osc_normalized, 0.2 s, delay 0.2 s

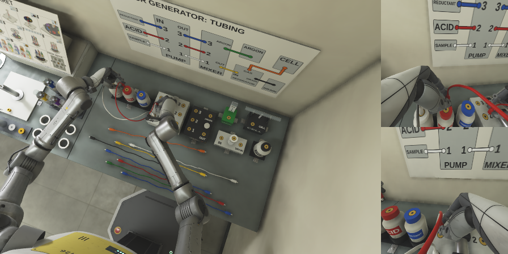R 674 117 113, 9 57 -82, 99 -13 2, 0, tips 17 39 134, 18 61 136, 7 48 68, -11 47 60. L 680 289 198, 11 -57 -82, -98 -17 -2, 0, tips 17 -39 135, 19 -61 136, 7 -49 68, -11 -47 60. Base. Camera 372 -164 1231, 22 8 -97, 35 -94 0

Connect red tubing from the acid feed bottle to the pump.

[-0.001, 0.009, -0.023, 0.000, 0.000, 0.000, 1.00, -0.006, -0.057, 0.031, -0.016, 0.062, 0.031, 0.000, 0.000, 0.000, 0.000, 0.000, 0.000, 0.001, 0.002, -0.028, 0.000, 0.000, 0.000, 1.00, -0.019, 0.037, 0.019, -0.012, -0.042, 0.030, 0.000, 0.000, 0.000, 0.000, 0.000, 0.000, 0.000, 0.000, 0.000]
